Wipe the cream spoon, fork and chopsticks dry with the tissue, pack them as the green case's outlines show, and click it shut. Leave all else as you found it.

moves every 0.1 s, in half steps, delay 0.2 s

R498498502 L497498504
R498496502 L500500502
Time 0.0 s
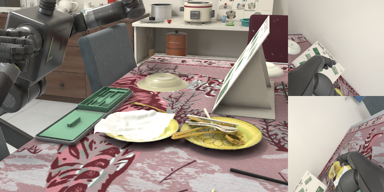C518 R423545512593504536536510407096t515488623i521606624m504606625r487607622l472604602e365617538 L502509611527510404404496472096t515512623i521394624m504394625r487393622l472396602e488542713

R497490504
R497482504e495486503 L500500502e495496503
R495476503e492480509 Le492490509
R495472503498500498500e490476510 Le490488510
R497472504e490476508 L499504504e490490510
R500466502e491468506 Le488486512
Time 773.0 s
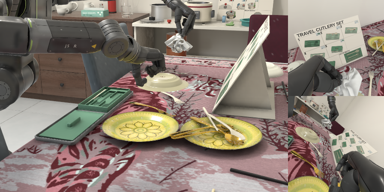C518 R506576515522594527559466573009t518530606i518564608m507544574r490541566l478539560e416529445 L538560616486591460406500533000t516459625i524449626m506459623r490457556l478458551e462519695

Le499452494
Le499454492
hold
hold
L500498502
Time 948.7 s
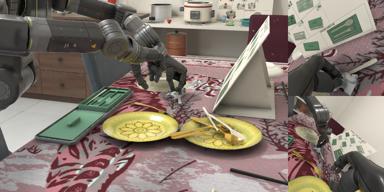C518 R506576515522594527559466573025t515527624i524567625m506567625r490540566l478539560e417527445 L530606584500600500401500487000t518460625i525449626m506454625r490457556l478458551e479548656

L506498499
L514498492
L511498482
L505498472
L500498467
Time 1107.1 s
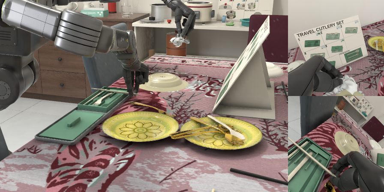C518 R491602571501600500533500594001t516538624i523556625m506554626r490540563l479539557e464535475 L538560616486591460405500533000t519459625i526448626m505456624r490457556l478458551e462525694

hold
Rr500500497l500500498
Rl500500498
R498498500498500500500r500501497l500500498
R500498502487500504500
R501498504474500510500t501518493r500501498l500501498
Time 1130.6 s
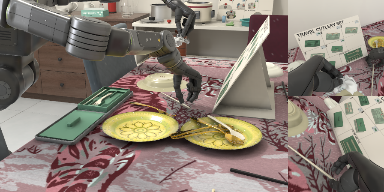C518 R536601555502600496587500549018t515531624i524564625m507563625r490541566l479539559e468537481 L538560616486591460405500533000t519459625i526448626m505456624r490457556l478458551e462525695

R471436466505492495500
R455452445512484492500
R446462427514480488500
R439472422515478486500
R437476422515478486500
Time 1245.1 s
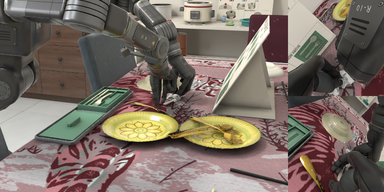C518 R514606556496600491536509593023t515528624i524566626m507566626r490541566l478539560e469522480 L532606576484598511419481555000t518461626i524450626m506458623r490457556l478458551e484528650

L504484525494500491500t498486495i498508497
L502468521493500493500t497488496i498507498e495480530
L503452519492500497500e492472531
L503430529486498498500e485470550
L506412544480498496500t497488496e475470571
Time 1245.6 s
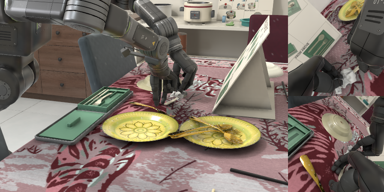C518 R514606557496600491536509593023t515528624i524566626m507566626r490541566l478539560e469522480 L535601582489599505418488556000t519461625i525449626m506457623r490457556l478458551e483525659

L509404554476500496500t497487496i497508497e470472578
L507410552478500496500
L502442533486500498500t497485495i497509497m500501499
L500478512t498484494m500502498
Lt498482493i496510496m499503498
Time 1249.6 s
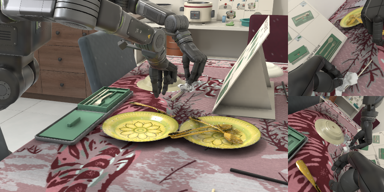C518 R514597555501600501544498590023t515528624i524566626m507566626r490541566l478539560e464519473 L545600592494600495433500574000t519460626i525449626m506457624r490457556l478458551e479532667

R499486496509508496500 L500510502
R498490498507506497500e493494493
L498500500
hold
hold
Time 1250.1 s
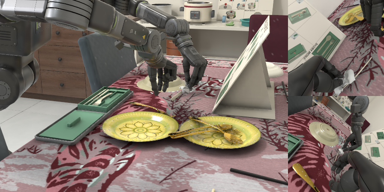C518 R514595554504600508549491587023t515528624i524566626m507566626r490541566l478539560e461518470 L545602592495600495433500574000t519460626i525449626m506457624r490457556l478458551e479533667

L498498502
hold
hold
L498496502
hold
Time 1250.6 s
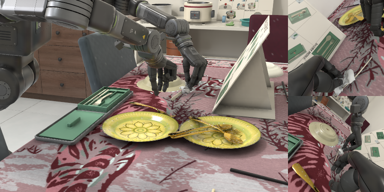C518 R514595555504600508549491587023t515528624i524566626m507566626r490541566l478539560e461518470 L545602592495600495433500574000t519460626i525449626m506457624r490457556l478458551e479534667

hold
L498498502
hold
hold
hold
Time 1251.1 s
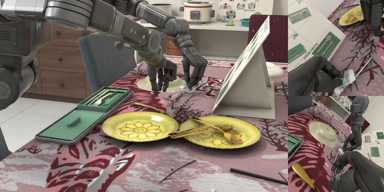C518 R514595555504600508549491587023t515528624i524566626m507566626r490541566l478539560e461518470 L545602592495600495433500574000t519460626i525449626m506457624r490457556l478458551e479533667

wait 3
L495498505
L490498508
L488500510
L488500508
L490502508
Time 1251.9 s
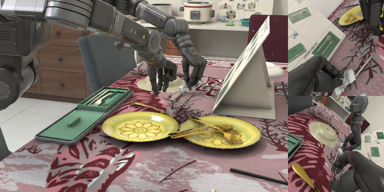C518 R514595555504600508549491587023t515528624i524566626m507566626r490541566l478539560e461518470 L544602593495600495433500574000t519460626i525449626m506457624r490457556l478458551e478533669

L490502508
L490504508
L491504506
L491506506
L491504506
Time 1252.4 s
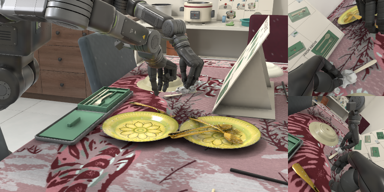C518 R514595555504600508549491587023t515528624i524566626m507566626r490541566l478539560e461519470 L542603595495600495433500574000t519460626i525449626m506457624r490457556l478458551e477534671

L493502505
hold
hold
hold
hold
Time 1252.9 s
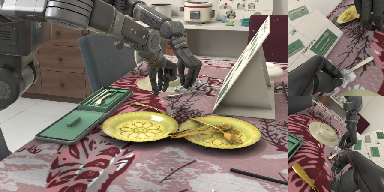C518 R514595555504600508549491587023t515528624i524566626m507566626r490541566l478539560e461519470 L540605596495600495433500574000t519460626i525449626m506457624r490457556l478458551e477534672

R505502527498506502500
R515508553495510503500
R520510569493514503500
R521510567493514503500
R521510567495514503500
R519510564495514503500e537508566
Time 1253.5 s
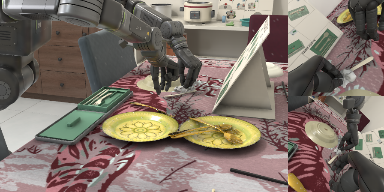C518 R517597565502600504555495583023t515528624i524566626m507566626r490541566l478539560e470518482 L540605596495600495433500574000t519460626i525449626m506457624r490457556l478458551e477534672

R516512556496512501500e531508563
R515514543496510501500
R511518528
R510520514 L498498500
R505512505
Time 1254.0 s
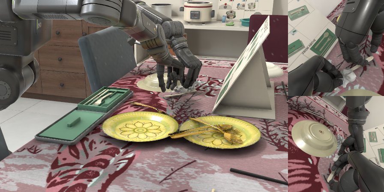C518 R522601579499600500564501577023t515528624i524566626m507566626r490541566l478539560e477521496 L540605596495600495433500574000t519460626i525449626m506457624r490457556l478458551e477534672

R500502500
hold
hold
hold
R498502500
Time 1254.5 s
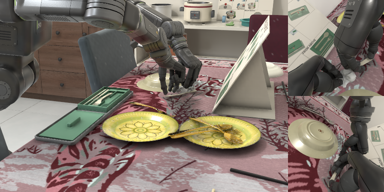C518 R523603580500600500564500577023t515528624i524566626m507566626r490541566l478539560e478522497 L540605596495600495433500574000t519460626i525449626m506457624r490457556l478458551e477534672

R498506500
R500506500
R500506500
R498506500
R496506499
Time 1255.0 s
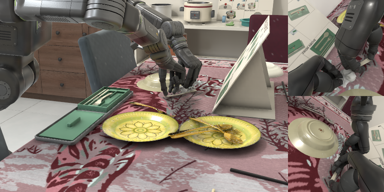C518 R524605580500600500564500577023t515528624i524566626m507566626r490541566l478539560e478523497 L540605596495600495433500574000t519460626i525449626m506457624r490457556l478458551e477534672

R498506500
R498506500
R498504500
hold
Rt500500501
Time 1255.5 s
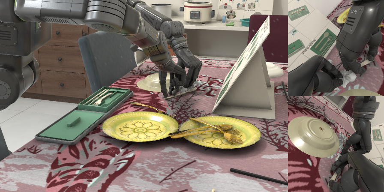C518 R524606580500600500564500577023t515528624i524566626m506566625r490541566l478539560e478524497 L540605596495600495433500574000t519460626i525449626m506457624r490457556l478458551e477534672

hold
hold
hold
hold
hold
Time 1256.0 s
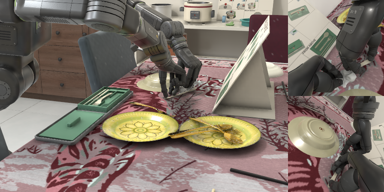C518 R524606580500600500564500577023t515528625i524566626m506565625r490541566l478539560e478524498 L540605596495600495433500574000t519460626i525449626m506457624r490457556l478458551e477534672

hold
hold
Rm499501501
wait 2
Rm500502501
Rt500500499
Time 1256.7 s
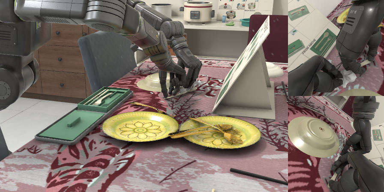C518 R524606580500600500564500577023t515528625i524566626m506565625r490541566l478539560e478524498 L540605596495600495433500574000t519460626i525449626m506457624r490457556l478458551e477534672

hold
Rm501502501
hold
hold
Rm500503501
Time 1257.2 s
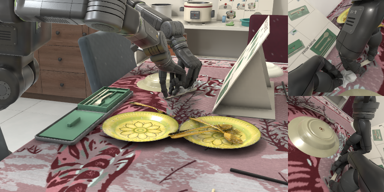C518 R524606580500600500564500577023t515528624i524566626m506565625r490541566l478539560e478524498 L540605596495600495433500574000t519460626i525449626m506457624r490457556l478458551e477534672

hold
L502494498
Rt500499501 L507490497
L509488496
L511488498
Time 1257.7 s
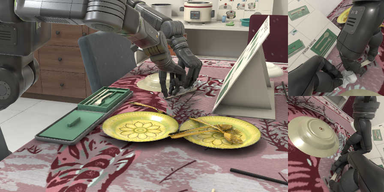C518 R524606580500600500564500577023t515528624i524566626m506565625r490541566l478539560e478524497 L541604596495600495433500574000t519460626i525449626m506457624r490457556l478458551e477534672

L511488498
L511488498
L513490498
L514492499
Rm501503502 L514492500
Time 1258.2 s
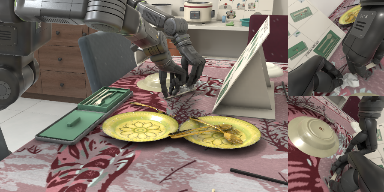C518 R524606580500600500564500577022t515528624i524566626m506565625r490541566l478539560e478524497 L545601596495600495433500574000t519460626i525449626m506457624r490457556l478458551e478534670

L516492501
Rm501504502 L518492501
Rt500498500 L518492501
Rm500504501 L520492504
L520490504
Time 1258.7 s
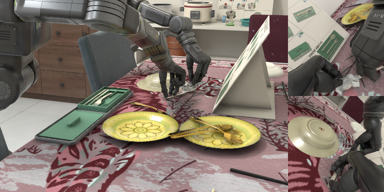C518 R524606580500600500564500577023t515528624i524566626m507565625r490541566l478539560e478524497 L549600596495600495433500574000t519460626i525449626m506457624r490457556l478458551e479534666

L518490503
L515490507
L515488509
L515486509
Rm500504502 L513484508e504490491
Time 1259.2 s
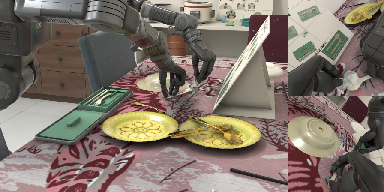C518 R524606580500600500564500577024t515527624i524566626m507566625r490541566l478539560e478524497 L554598597495600495433500574000t519460626i525449626m506457624r490457556l478458551e480535663

L512482510
Rt501500501 L514480513
L514482515
L508486510
hold
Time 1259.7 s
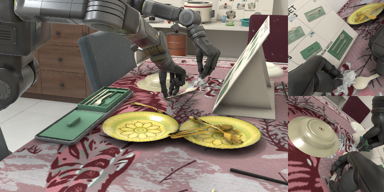C518 R524606580500600500564500577024t515527625i524566626m506566625r490541566l478539560e478524497 L558594600495600495433500574000t519460626i525449626m506457624r490457556l478458551e481533662

hold
hold
Rt500500499
Rm500503501
L500498500
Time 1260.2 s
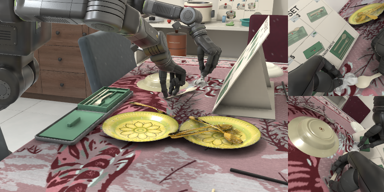C518 R524606580500600500564500577024t515528625i524566626m506566626r490541566l478539560e478524498 L559593601495600495433500574000t519460626i525449626m506457624r490457556l478458551e481533662

hold
hold
L498498498
Rt500501500
L498498500
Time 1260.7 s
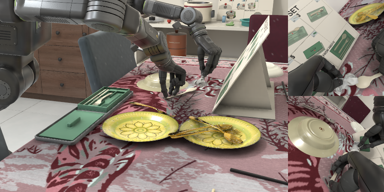C518 R524606580500600500564500577024t515527624i524566626m506566625r490541566l478539560e478524498 L559593601495600495433500574000t519460626i525449626m506457624r490457556l478458551e481533661

Rm500502501
hold
hold
hold
hold
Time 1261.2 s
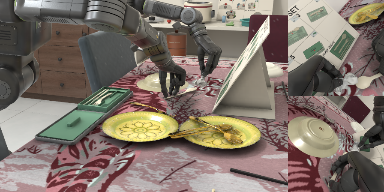C518 R524606580500600500564500577023t515528624i524566626m506566625r490541566l478539560e478524498 L559593601495600495433500574000t519460626i525449626m506457624r490457556l478458551e481533661

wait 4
Rt500500501
hold
Rm500501501
hold
R496502499 L496494501
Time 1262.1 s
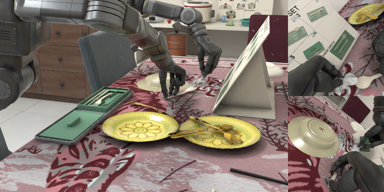C518 R524606580500600500564500577023t515528625i524566626m506566625r490541566l478539560e478524498 L559593601495600495433500574000t519460626i525449626m506457624r490457556l478458551e481533661

R496498497t499500500 L489486506498496502500
R496494497m501501501 L484478511495494503500
R496490499 L481476515495494505500
R496484499 L481476515497494506500
R494480497t501499500m500499499 L481476513497494504500
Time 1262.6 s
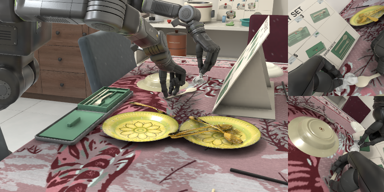C518 R524606580500600500564500577023t514528625i524566626m507567626r490541566l478539560e478524497 L557590603493599492431501572000t519460626i525449626m506457624r490457556l478458551e480531666

R491474492m499499499 L481476513495494503500
R486468489 L479476513495492505500
R480462484e491472480 L481474513495492505500
R476454473e485466469 L482474511497494504500
R471452458502500498500e474468451 L482476509495494505500
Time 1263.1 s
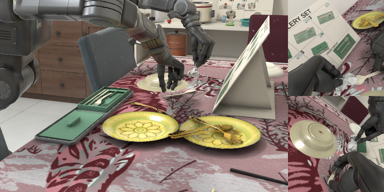C518 R521599578500600500564500577023t515528625i524566626m506566625r490541566l478539560e476519493 L552584606490599488426501567000t519460626i525449626m506457624r490457556l478458551e477528674

R468456439507500495500e461478432 L482476509493490507500
R469462423510500492500 L482476507491486506500
R467466411512500492500 L484478507491486506500
R464464406512498492500 L484476507491486506500e488484520
R462464404510498492500 L484474507491486506500
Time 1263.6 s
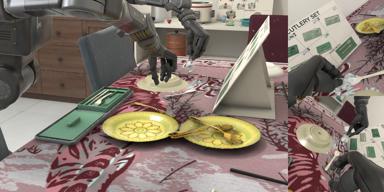C518 R514588562505600506564492577024t515528625i524566626m506566625r490541566l478539560e464514474 L548579608486597480420501560000t519460626i525449626m506457624r490457556l478458551e473525680

R464464406510498492500 L482474507491486506500
R466466405512500492500e399496429 L482476507490486508500
R471472424509500494500 L486480508491488506500
R483484458
hold
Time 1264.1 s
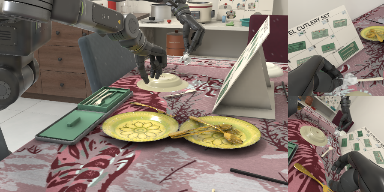C518 R505579538514598516562479575024t515528625i524566626m506566625r490541566l478539560e439513453 L544572610483594470413500549000t519460626i525449626m506457624r490457556l478458551e470522685

hold
hold
L496496501
hold
hold
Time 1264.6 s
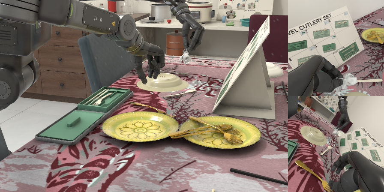C518 R505579537513598516562479576024t515527625i524566626m506566625r490541566l478539560e437513453 L544572610483594469413500549000t519460626i525449626m506457624r490457556l478458551e470522685

hold
hold
hold
hold
L498498500500498500500
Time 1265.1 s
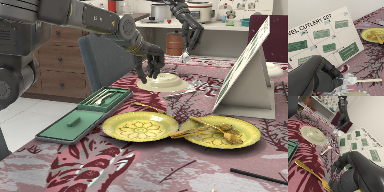C518 R505579537513598516562479576024t515527625i524566626m506566625r490541566l478539560e437513453 L544572610483594469413500549000t519460626i525449626m506457624r490457556l478458551e470522685

hold
hold
hold
hold
hold
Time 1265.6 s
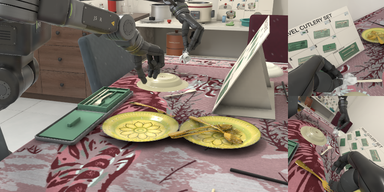C518 R505579537513598516562479576024t515527625i524566626m506566625r490541566l478539560e437513453 L544572610483594469412500548000t519460626i525449626m506457624r490457556l478458551e470522685

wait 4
L490516478507512493500
L480536452517524487500
L474548439521528483500t497487496
R498496500 L474548439520528481500t497488496
L474550441519528483500
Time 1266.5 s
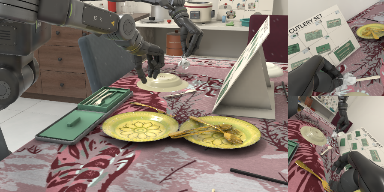C518 R505579537513598516562479576024t515527625i524566626m506566625r490541566l478539560e437513453 L541579602487597480419501559000t519460626i525449626m506457624r490457556l478458551e473523681

L476550443519528483500e524504458
R498498502 L479550449517524485500
L482552462515520486500
L489554480
L495552493502504498500
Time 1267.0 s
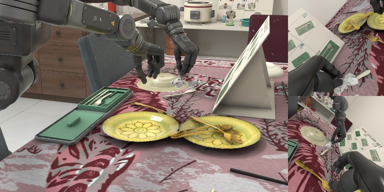C518 R505579536513598516562479576024t515527625i524566626m506566625r490541566l478539560e437513452 L536593589499600498435500576000t519460626i525449626m506457624r490457556l478458551e478525671

L498546500
L498536502
L498526502
L498520502
L505512507
